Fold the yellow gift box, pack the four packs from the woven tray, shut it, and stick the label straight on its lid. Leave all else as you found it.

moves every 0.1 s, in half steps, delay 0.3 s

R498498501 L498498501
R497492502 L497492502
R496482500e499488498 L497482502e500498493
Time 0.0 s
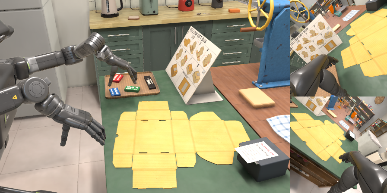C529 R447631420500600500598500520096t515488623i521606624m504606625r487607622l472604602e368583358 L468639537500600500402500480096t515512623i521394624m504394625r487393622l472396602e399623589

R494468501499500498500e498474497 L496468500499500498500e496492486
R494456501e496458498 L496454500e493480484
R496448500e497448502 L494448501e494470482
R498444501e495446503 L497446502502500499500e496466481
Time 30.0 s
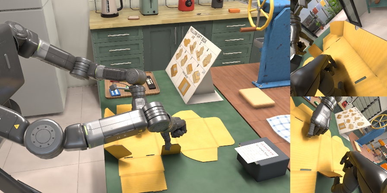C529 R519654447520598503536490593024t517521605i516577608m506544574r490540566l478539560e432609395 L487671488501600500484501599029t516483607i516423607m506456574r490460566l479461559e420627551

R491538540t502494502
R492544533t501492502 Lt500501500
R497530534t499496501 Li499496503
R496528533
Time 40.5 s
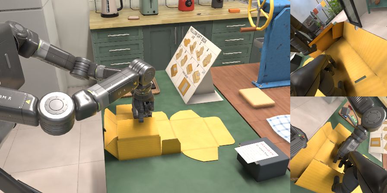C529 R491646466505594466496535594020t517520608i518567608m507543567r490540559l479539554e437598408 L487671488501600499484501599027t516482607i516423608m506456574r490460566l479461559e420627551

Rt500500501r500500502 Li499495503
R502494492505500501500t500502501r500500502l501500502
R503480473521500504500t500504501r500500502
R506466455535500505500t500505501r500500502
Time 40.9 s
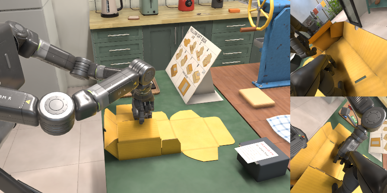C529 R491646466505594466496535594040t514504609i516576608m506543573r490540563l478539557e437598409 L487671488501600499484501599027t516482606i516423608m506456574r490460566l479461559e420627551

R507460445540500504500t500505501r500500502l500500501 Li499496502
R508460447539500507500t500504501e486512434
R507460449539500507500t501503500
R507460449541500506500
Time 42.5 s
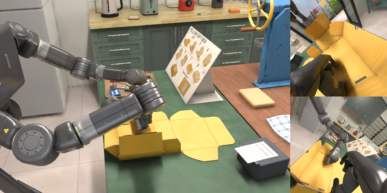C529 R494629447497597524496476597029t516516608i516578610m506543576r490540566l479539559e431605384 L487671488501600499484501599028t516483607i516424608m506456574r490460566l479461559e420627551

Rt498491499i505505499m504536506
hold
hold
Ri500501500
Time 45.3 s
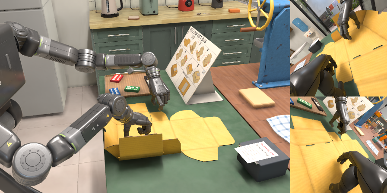C529 R486664465499600500575501566070t515504624i524590625m507590625r490540566l479539559e422623386 L508664517504599490464511593028t516483606i516423608m506456574r490460566l479461559e425619555

L502510487
Rt500502501 L504502484
Ri500502500m500502501 L507500484
Rt500503501 L505498488
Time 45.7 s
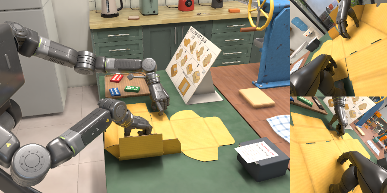C529 R487667465501600501575499566070t515503624i524588625m506588625r490540566l479539559e421624387 L508670516504599490465511593028t516483606i516423608m506456574r490460566l479461559e425620552

Ri500503500m500503501 L504494491
Rt500504501 L502490492
Ri500504500m500504502 L502484492t500498500e499492510
L503476489t500498499
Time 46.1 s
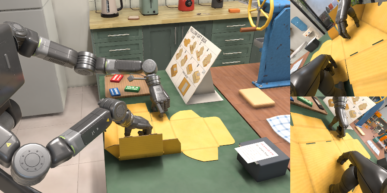C529 R487667465501600501575499566070t515502624i523587625m506588625r490540566l479539559e421624387 L508671514504599490464510593029t516484607i516423608m506456574r490460566l479461559e425620551

Rt501505501i501504500 L503468486
Rt501502500 L504462479t500497499
Rt501507500i500496500m500500501r500500499 L504460475
Rt501514500i499492500m500496500r500500497l500500498 L504462467t501497499
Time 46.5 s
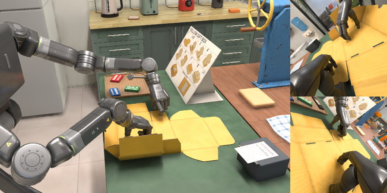C529 R487667465501600500575499566071t515502625i523590625m506587625r490540566l479539559e421624387 L508668514504599490464510593029t516484607i516423608m506456574r490460566l479461559e426619552

Rt501521499i499489500m500493499l501500497 L505466465t502497498
Rt501517500i499493500m501495500r500500497 L505474465
Rt501513500i500495500m501498500r500500497l501501497 L504488475t502498499
R495536491t501510501i500496501m500503501r500500497 L502500487
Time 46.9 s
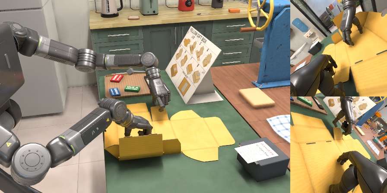C529 R487667465501600500575499566071t515502624i524589625m506587625r490540565l479539559e421624387 L509660510504599491464510593029t515484607i516423608m506456574r490460566l479461559e426617553

Rt501508501i500497501m500504501r500500497l500500498
Rt501506501i500498501m500505501l500501498
Rt501505501i500499500r500501499l500501499 L501504490t502501500
Rt501504501r500501501l500500501 L504496472
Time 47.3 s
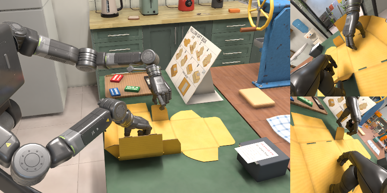C529 R487667465500600501575499566067t514503624i524589625m506582624r490540561l479540555e421624387 L509656506504599491465510593026t515481606i516423608m506456574r490460566l479461559e428616552

Rm500504501r500500502l500499502 L507494456
Rt501503500r500500503l500499503 L510502450t502501500
L511514452
L513524455t502503501
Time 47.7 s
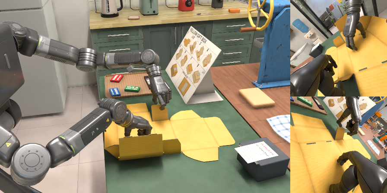C529 R487667465500600501575499566069t514503624i523588625m506584625r490541560l479540554e421624387 L509655504504599490464510593026t516481606i516423608m506456574r490460566l479461559e428616551

Rr499500501l500500501 L513534460t501504501
Ri500499500 L516542465
Rr500500501 L517546469t498508502
Rl501500501 L517528466
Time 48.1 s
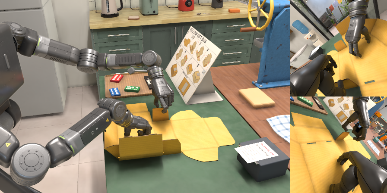C529 R486667465501600500575499566069t514504624i523589625m506586625r491541563l479539557e421624387 L511653494505599490465511593024t518479605i516423608m506456574r490460566l479461559e431615545

Rr500500501 L512528470t498502500
L509530476t499500500
L508532482t499499499
L506528487
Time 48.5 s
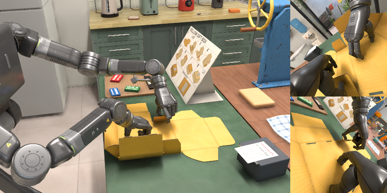C529 R487667465501600501575499566069t514502624i523588625m506584625r490541564l478539558e421624387 L514661487504599490464510593030t517485607i516423608m506456574r490460566l479461559e434616537

L504522491t499498499
hold
L501496502t500496500i500505500
L501476513503500501500t501495500
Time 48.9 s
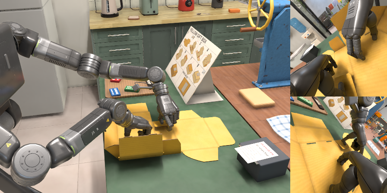C529 R487667465501600501575499566069t514503624i523589625m506585625r490541564l479539558e421624387 L515667483504599490465510593030t516484607i516423608m506456574r490460566l479461559e435616532

L502460527504502502500i501505500
L501452541504504502500t501497500i501505500
L499458554i501505500
L497470565503502501500t500498500i500505500
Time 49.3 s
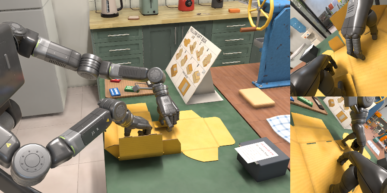C529 R487667465501600501575499566069t514503624i523589625m506585625r490541564l479539558e421624387 L515666484504600491464510593024t516481607i516427608m506456574r490460566l479461559e435616533

L497484562504504502500t500497500i500505500
L499492542504504502500t500496500i500505500
L502496522504502502500t501496500i501505500
L501500509505502501500t501496500i501505500
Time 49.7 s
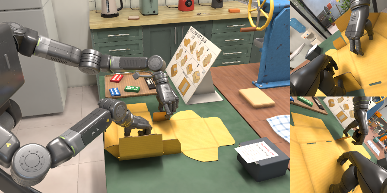C529 R487667465501600501575499566069t514503624i523589625m506585625r490541564l479539558e421624387 L515658495503600493466507594018t517477607i517433608m506456574r490460566l479461559e434613540

Lt501496500i501505500
L499500498t500496500i500505500
Lt500496500i500505500
L500502500t500496500i501505500
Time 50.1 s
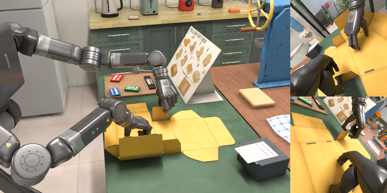C529 R487667465501600501575499566069t514503624i523588625m506585625r490541564l479539558e421624387 L514657501502600496468504595010t517473607i518439608m506457574r490460566l479461559e435611542

Lt500496500i501505500
Lt500496499i501504499
L500500500t500496499
Lt500496500
